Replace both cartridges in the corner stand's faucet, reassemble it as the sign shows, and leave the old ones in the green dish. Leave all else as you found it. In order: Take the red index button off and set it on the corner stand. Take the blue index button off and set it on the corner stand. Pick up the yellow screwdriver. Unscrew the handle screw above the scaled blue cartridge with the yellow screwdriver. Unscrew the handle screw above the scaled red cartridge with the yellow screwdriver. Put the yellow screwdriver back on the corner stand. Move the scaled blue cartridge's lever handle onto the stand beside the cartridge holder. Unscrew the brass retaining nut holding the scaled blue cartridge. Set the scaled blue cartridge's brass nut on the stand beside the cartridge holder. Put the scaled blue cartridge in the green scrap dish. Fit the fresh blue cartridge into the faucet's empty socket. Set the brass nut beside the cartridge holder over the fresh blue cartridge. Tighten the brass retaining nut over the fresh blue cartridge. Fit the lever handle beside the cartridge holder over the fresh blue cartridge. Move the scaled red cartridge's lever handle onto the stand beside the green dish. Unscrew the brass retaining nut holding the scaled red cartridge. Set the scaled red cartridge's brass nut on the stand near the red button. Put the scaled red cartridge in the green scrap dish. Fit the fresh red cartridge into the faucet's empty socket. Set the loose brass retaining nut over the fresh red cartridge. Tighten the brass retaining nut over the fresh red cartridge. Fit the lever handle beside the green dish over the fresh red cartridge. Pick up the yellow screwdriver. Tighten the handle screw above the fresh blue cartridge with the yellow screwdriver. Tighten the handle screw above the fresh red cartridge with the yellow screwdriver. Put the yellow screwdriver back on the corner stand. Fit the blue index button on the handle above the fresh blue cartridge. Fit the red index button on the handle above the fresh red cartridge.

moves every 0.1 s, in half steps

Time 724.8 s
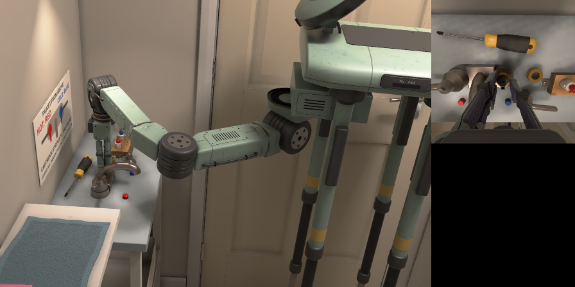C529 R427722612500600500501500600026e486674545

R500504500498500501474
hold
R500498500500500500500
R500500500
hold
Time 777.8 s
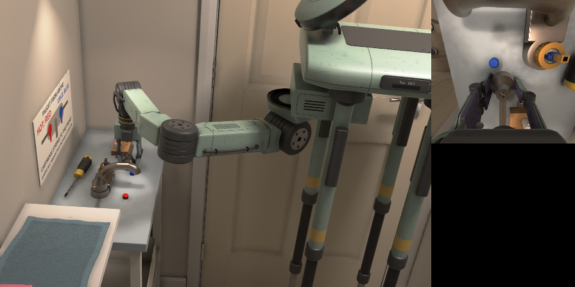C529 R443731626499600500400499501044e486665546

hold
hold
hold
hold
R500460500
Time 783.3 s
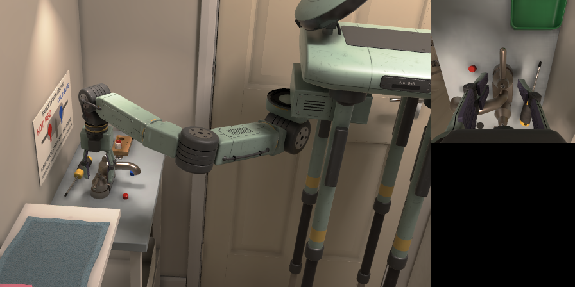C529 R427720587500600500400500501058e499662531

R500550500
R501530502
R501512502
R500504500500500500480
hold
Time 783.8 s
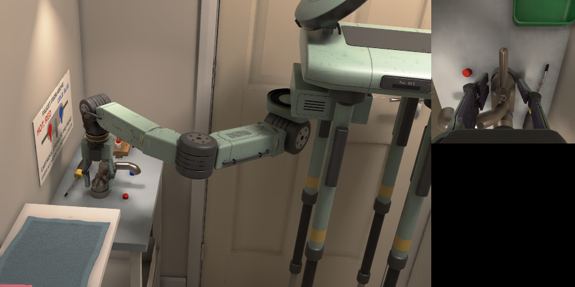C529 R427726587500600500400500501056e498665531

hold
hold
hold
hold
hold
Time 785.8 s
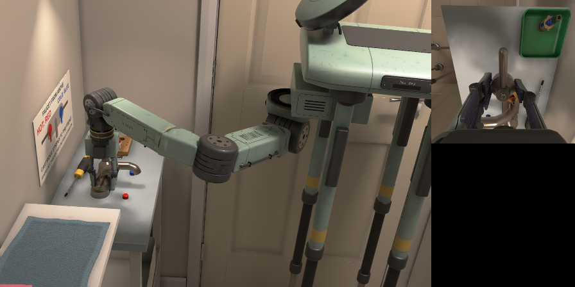C529 R434716570499600501400499501044e509661522

R510578478
R505572493
R502548499
R500528500
R500512500
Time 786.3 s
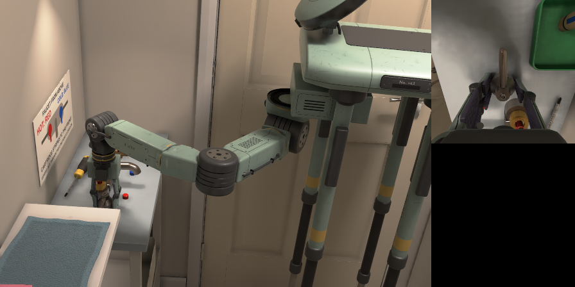C529 R435731569500600500400500501044e511669520

hold
hold
R500500500500500500514
hold
hold
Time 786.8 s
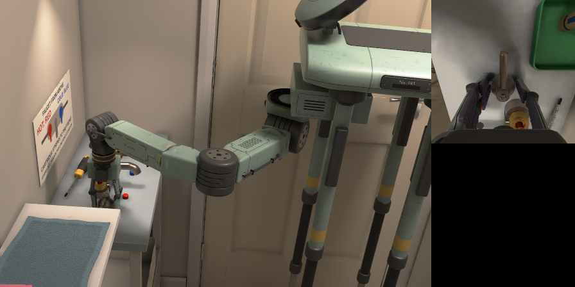C529 R435731569500600500400500501055e511669520

hold
hold
hold
R500460500
R498420501
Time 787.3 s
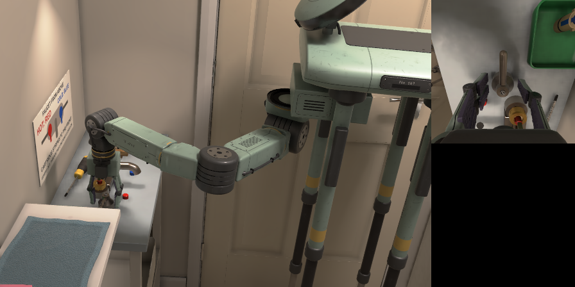C529 R434725569500600500400500501058e511668520

R498404501
R498414504499506498487
R495436512500532500500
R491460523502562499500
R489482528500584497500
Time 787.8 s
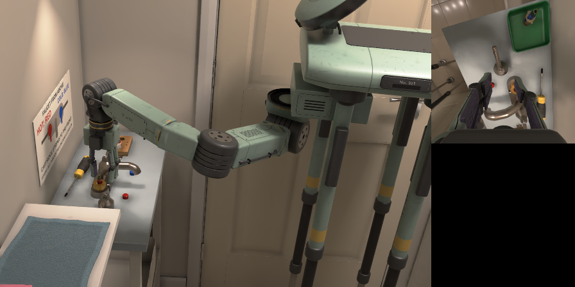C529 R433707572500600500406500533045e509659523

R486492530500598500500
R485498531500604500500
R485500534500604500500
R486502536500602500500
R486502533500604500500
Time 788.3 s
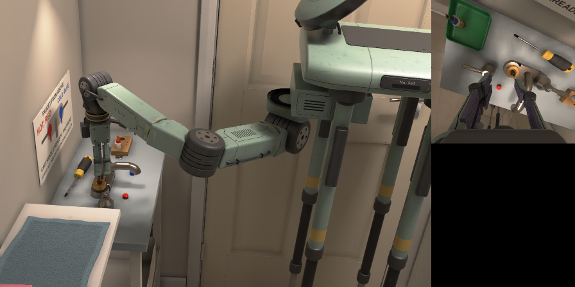C529 R429706581500600500475500597045e501662529

R488506529500606500500
R490516525500598500500
R493542519501560502500
R495564515501522502500
R498568507
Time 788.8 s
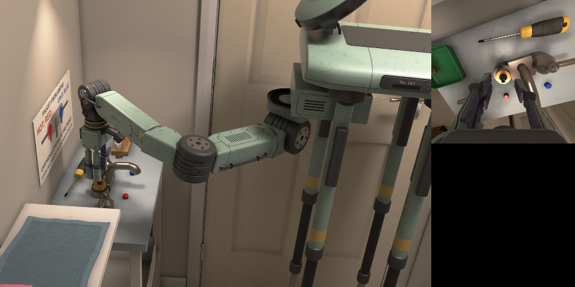C529 R427717587500600500532500595045e497668531

R498558501
R499540498
R500524500
R500512500
R502504499500500500478
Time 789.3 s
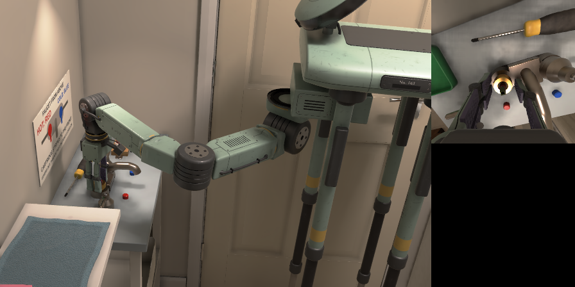C529 R427725587500600500532500595045e497673531

hold
R500498500
hold
hold
hold
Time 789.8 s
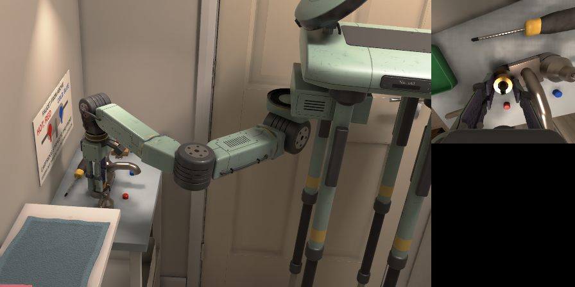C529 R427725587500600500532500595035e497673531

hold
hold
hold
hold
R498498501500476500500
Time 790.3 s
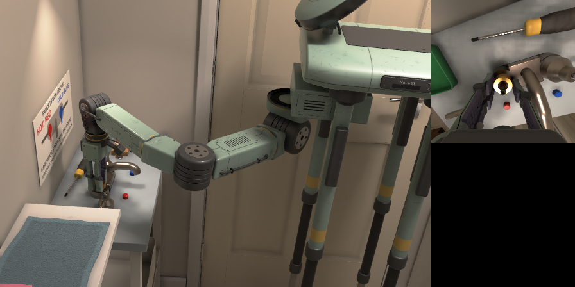C529 R427725587500600500530500595035e497673531

R498498501500450500500
R500498500500422500500
R500498500500400500500
R501498502500390500500e500500500
R501498502500392500500
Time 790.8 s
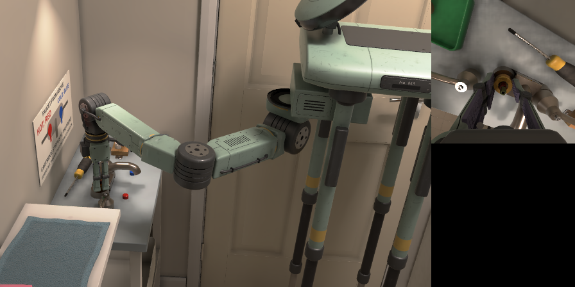C529 R427725587500600500449500586035e497672531

R501498502500392500500
R501498502500392500500
R501498502500392500500
R501498502500390500500
R500498503499394498500
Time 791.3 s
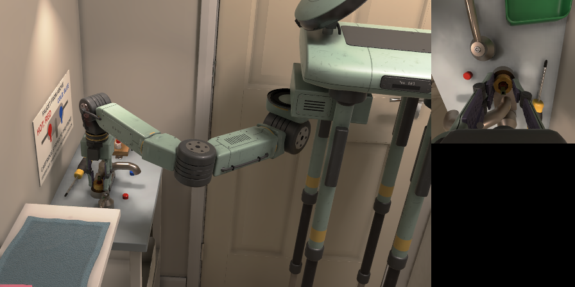C529 R427725587500600500400500501035e498670531

R500498503499398498500e495498504
R500498503500416500500
R498498501500438500510
R498498501500466500508
hold
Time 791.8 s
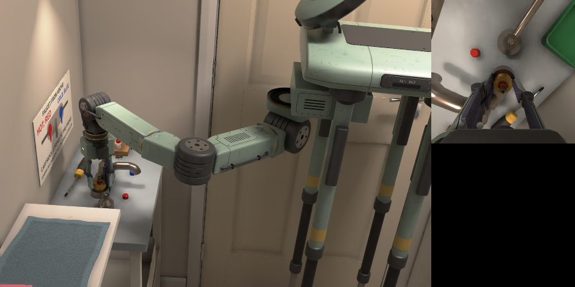C529 R427725587500600500416500445043e497669531

hold
R502500499
hold
R500500500500508500500
R500500500500544500500
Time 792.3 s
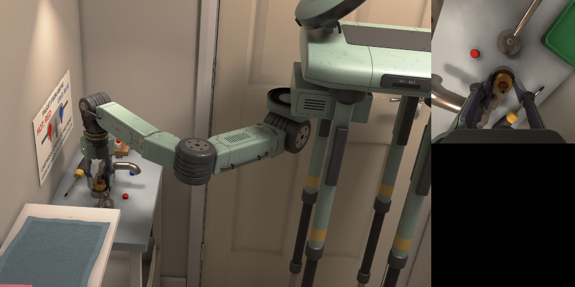C529 R427725587500600500413500451043e497669531

R500500500500582500500
R500500500500596500500
R500500500500600500500
R500500500500604500500
R500500500500602500500
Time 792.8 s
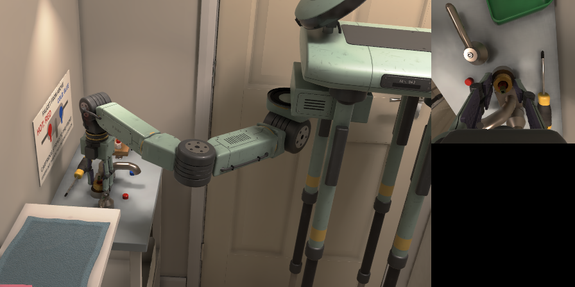C529 R427725587500600500409500541043e497670531

R500500500502602499500
R500500500500600500500
R500502500500602500500e498510501
R500502500500602500500
R500500500500600500500
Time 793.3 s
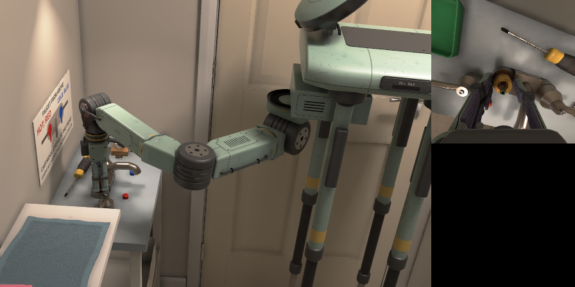C529 R427725587500600500480500598043e497672531

R500498500500600500500
R500500500500582500500
R500500500500558500500
R500500500500530500500
hold
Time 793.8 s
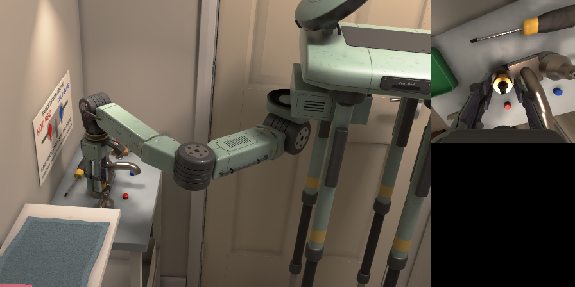C529 R427725587500600500535500594043e497673531

hold
R500500500500500500488
hold
hold
hold
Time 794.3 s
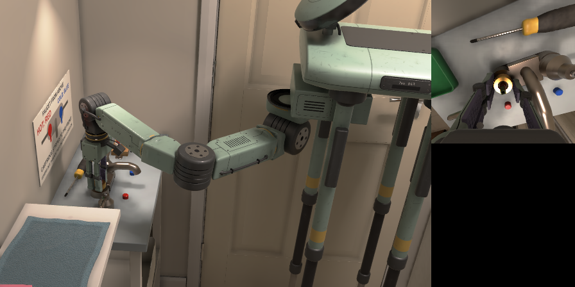C529 R427725587500600500536500593035e497673531

hold
hold
hold
hold
R500500500500456500500
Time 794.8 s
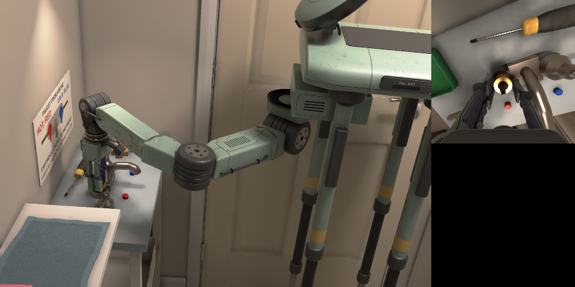C529 R427725587500600500532500595035e497673531

R500500500500414500500
R500500500500398500500e498498501
R500500500500400500500
R500500500500398500500
R500500500499400498500
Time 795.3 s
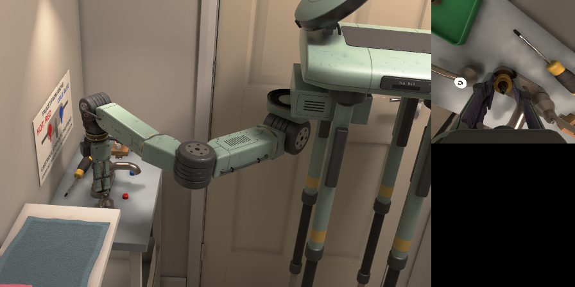C529 R427725587500600500441500581035e498672531

R500500500499398498500
R500500500500398500500e500498500
R500500500500398500500
R500500500500400500500
R501500502500400500500
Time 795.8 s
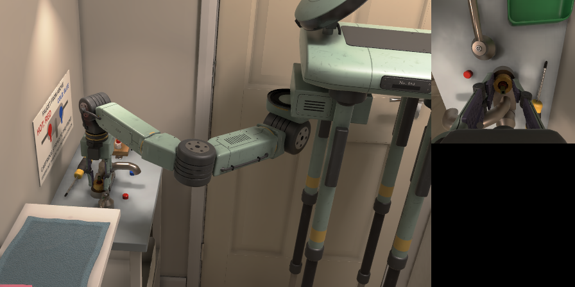C529 R427725587500600500400500498035e498670531

R500500500500400500500
R500500500500420500500
R500500500500442500510
R501500502500468500507
hold
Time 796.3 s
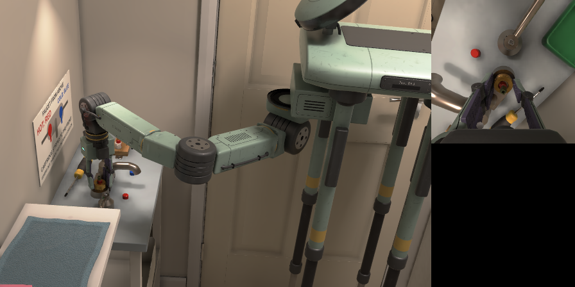C529 R427725587500600500416500445042e498669531

hold
hold
hold
R499500498500508500500
R500500500500542500500e497512500
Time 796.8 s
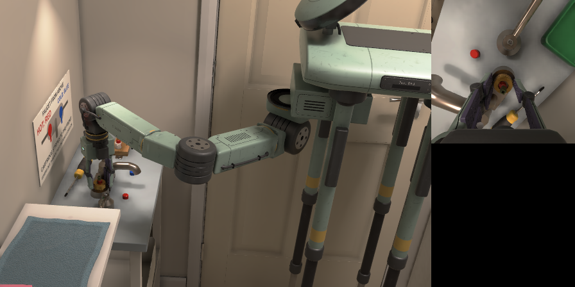C529 R427725587500600500413500451042e498669531

R500500500500580500500
R500500500500598500500
R500500500500602500500
R498500501500602500500
R498500501500602500500
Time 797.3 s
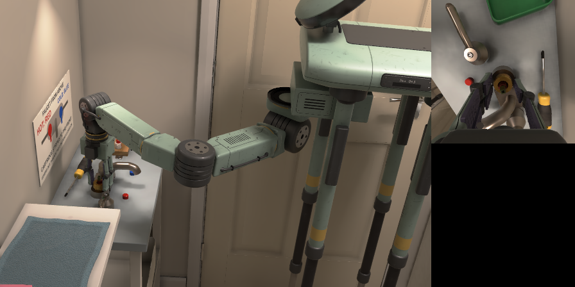C529 R427725587500600500408500540042e497671531

R500500500500602500500
R502500499500602500500
R500500500500600500500
R500500500500600500500e498510501
R500500500500602500500
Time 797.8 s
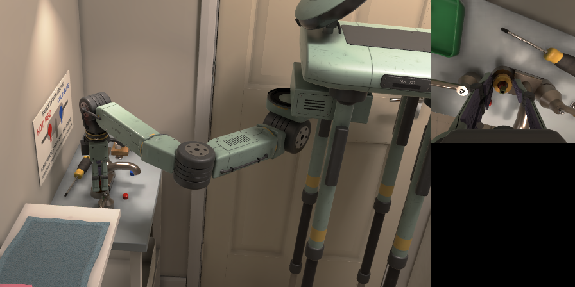C529 R427725587500600500481500598042e497672531

R500500500500600500500
R500498500500580500500
R500500500500556500500
R500500500500530500500
hold
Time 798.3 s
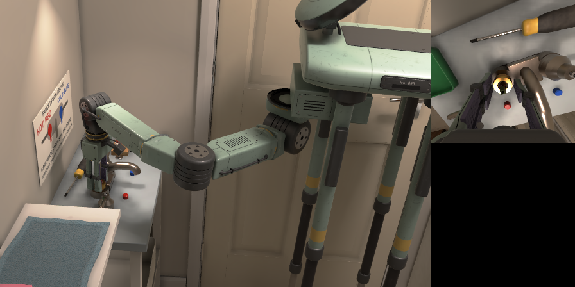C529 R427725587500600500535500594042e497673531

R500500500
R500500500500500500489
hold
hold
hold
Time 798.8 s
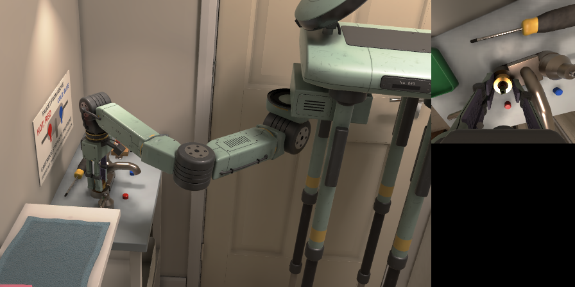C529 R427725587500600500535500594035e497673531

hold
hold
hold
hold
R500500500500456500500
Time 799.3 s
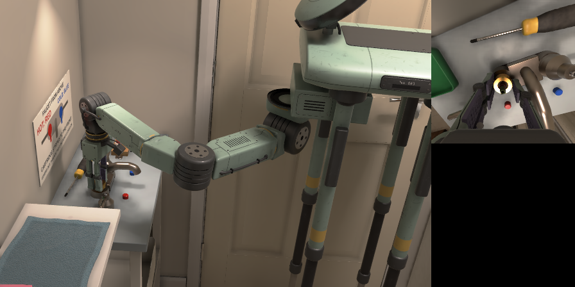C529 R427725587500600500531500595035e497673531

R500500500500414500500
R500500500500400500500
R500500500500398500500
R500500500500398500500e502500499
R500500500500398500500
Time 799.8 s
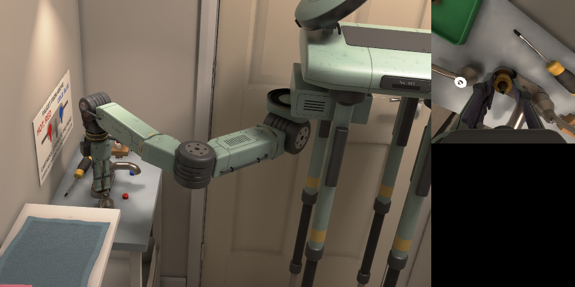C529 R427725587500600500441500581035e497672531

R500500500500398500500
R500500500500398500500
R500500500500398500500
R500500500500400500500
R500500500500398500500e500498500
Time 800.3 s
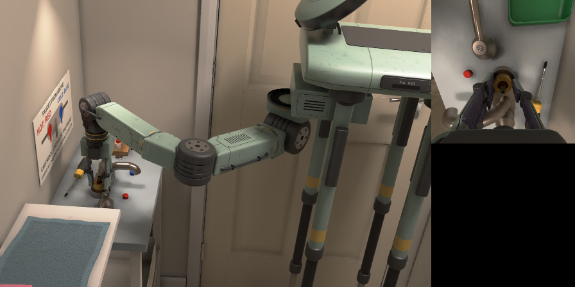C529 R427725587500600500400500498035e498670531

R501500502500402500500
R501500502500418500500
R501500502500444500510
R501500502500468500507
hold
